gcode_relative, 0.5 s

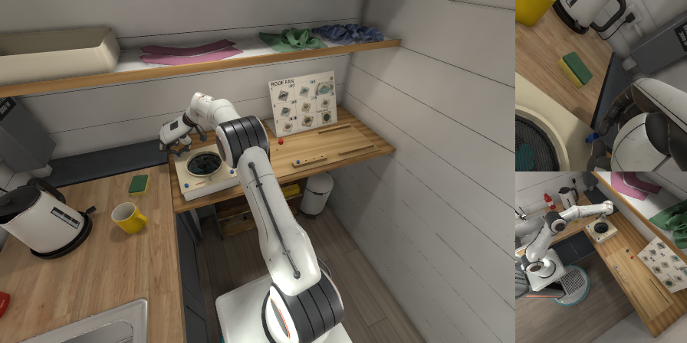R 824 185 91, 28 6 -96, 12 99 9, 0, tips 26 52 155, 26 80 157, 9 64 89, -15 61 80, -32 60 72. Camera 17 125 725, 63 -27 -73, -40 -92 0

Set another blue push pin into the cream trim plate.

G91 G1 X-0.1 Y0.2 Z2.5 A0.0 B0.0 C0.0 S5.2
M100 (thumb) -1.1 -12.7 3.0
M100 (index) -2.2 14.5 4.0
M100 (middle) 0.0 -1.0 5.1
M100 (ring) -0.6 -1.4 2.5
M100 (little) 0.2 -2.0 2.7
